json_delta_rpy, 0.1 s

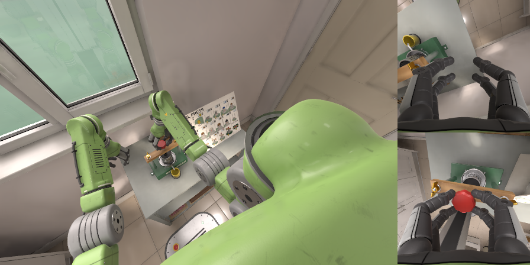R 509 -130 237, -2 23 -97, 10 -97 -23, 27, tips 19 -22 145, 18 21 145, -18 21 145, -18 -22 146. L 549 74 235, 0 1 -100, 46 89 0, 35, tips 19 25 146, 18 -26 146, -18 -25 146, -18 26 146. Base. Camera 92 -46 854, 47 -36 -81, -61 -79 0

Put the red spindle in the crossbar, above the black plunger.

{"right": {"position": {"x": -0.3, "y": -0.4, "z": 0.6}, "rotation": {"roll": -3.1, "pitch": -0.2, "yaw": 0.0}, "grip": 0.23}, "left": {"position": {"x": -0.1, "y": -0.4, "z": 0.1}, "grip": 0.28}}
